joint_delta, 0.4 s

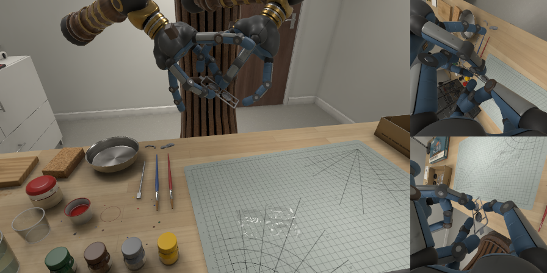R joints 53 66 -76 101 87 -65 167, 773 -129 227, 29 66 -70, -49 -52 -70, 195, tips 0 -141 158, 28 0 180, 0 140 161, -29 0 181. L joints -60 80 86 95 -38 -103 -47, 772 -98 233, 23 -63 -74, -89 17 -42, 0, tips 0 -35 123, 72 0 179, 0 -20 179, -72 0 179. Torso joints 375. Camera 1332 -232 434, -84 12 -54, 15 99 -1

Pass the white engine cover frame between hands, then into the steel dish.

R565497488543489492517500t500500500i497500499m500500500r505500499 L527521495527471458463500t500500500i500500500m500500500r500500500
